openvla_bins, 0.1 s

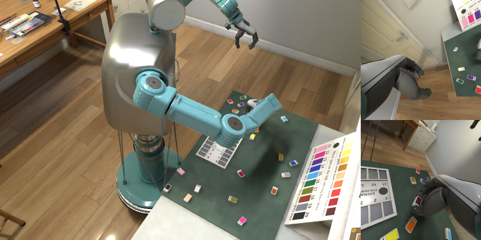R 333 -11 1402, -1 66 75, -15 -74 65, 28, tips 15 26 125, 21 69 125, 4 69 125. L 307 -354 1406, -1 66 75, -100 -2 1, 43, tips 15 -18 124, 21 -76 125, 4 -76 125. Base. Camera 1102, 1 -66 -75

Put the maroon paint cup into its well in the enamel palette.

124 132 122 128 138 140 34 128 128 128 128 128 128 128 128 128 130 134 129 128 124 123 116 128 128 128 128 128 128 128 128 128 128 128 128
